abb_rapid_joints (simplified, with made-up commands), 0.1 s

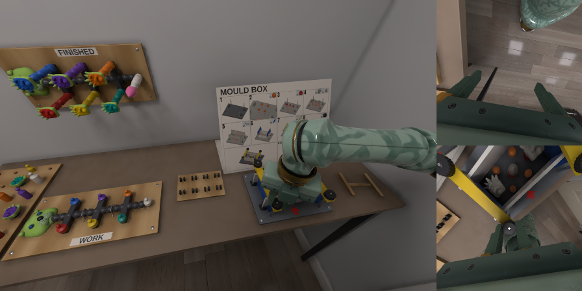R joints 81 60 -73 141 124 -120 -24, 348 -221 92, 0 0 -100, -57 -82 0, 25. L joints 5 130 -47 140 89 -28 128, 252 436 35, 1 -1 -100, -99 13 -1, 110. Torso joints 244. Base. Head -14 43. Camera 187 -20 484, 71 -18 -68, -25 -97 0
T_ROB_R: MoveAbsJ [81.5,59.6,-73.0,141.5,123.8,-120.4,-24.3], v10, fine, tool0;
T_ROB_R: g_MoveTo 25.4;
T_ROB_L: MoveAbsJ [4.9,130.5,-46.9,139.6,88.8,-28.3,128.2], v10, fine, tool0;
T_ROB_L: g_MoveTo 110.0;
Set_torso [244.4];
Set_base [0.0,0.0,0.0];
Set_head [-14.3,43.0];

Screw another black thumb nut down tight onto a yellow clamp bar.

T_ROB_R: MoveAbsJ [84.6,60.5,-76.7,141.5,122.4,-116.7,4.0], v150, fine, tool0;
T_ROB_R: g_MoveTo 0.1;
T_ROB_L: MoveAbsJ [4.8,130.3,-46.8,139.5,88.7,-28.4,128.3], v10, fine, tool0;
Set_base [-0.1,0.0,0.0];
